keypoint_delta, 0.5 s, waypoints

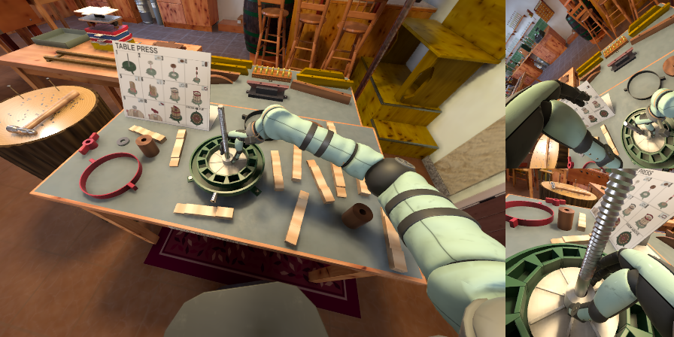R -65 426 363, -36 88 -32, -67 -1 74, 35, tips 14 13 105, 21 61 106, 6 60 105. L -37 4 273, 0 100 0, 12 0 -99, 81, tips 13 10 103, 18 -89 104, 3 -90 105. Base. Head -7 40. Camera 502, 3 81 59, 100 -4 0

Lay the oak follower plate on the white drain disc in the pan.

R554471532508499482479498532t499487500i499516500m499516500 L500500500500500500500500500 B500500500
